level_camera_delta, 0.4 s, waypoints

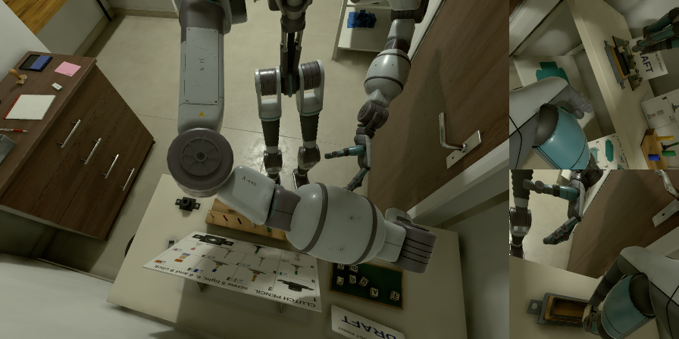R 296 800 165, -4 98 -18, 57 17 81, 3, tips 21 42 154, 24 75 155, 9 55 79. L 225 877 422, -88 15 -45, -46 -47 75, 119, tips 21 14 152, 30 -130 154, 6 -130 154. Base. Camera 890, -9 89 45, 100 10 0

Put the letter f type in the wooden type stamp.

R498513507501464507497t502514496i502487496m500500500 L500500500t500500500i500500500m500500500 B500500500
